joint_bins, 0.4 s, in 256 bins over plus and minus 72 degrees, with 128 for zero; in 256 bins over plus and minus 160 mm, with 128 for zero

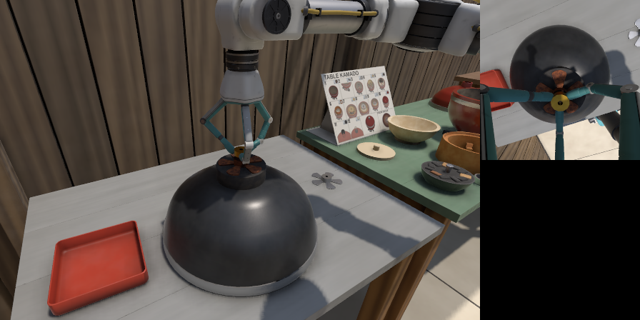R joints 105 -2 -91 77 99 -91 -131, 600 177 192, 0 0 -100, -86 -50 0, 25, tips 0 -19 166, 18 8 167, -16 8 166. Torso joints 269. Base. Camera 206 509 487, 67 -56 -49, -64 -77 1

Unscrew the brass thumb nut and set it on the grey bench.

128 128 127 127 129 128 148 41 128 119 132 139 135 134 116 132 134 129 128 128 128
